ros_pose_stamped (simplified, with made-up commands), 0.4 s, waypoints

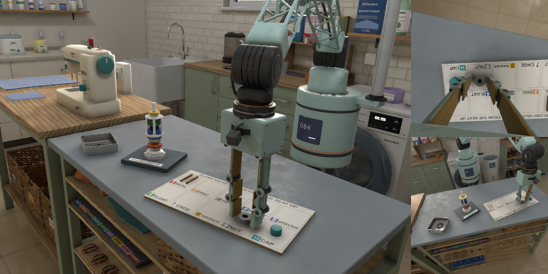R 967 366 38, 0 0 -100, 5 -100 0, 51. Camera 1529 843 477, -63 -70 -33, -75 66 3
pose: {position: {x: 0.9671, y: 0.3659, z: 0.0376}, orientation: {x: 1.000, y: 0.026, z: 0.001, w: 0.001}}
gripper: {position: 0.0514}

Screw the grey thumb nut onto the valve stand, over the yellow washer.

pose: {position: {x: 0.9673, y: 0.3660, z: 0.0351}, orientation: {x: 1.000, y: 0.026, z: 0.001, w: 0.000}}
gripper: {position: 0.0114}
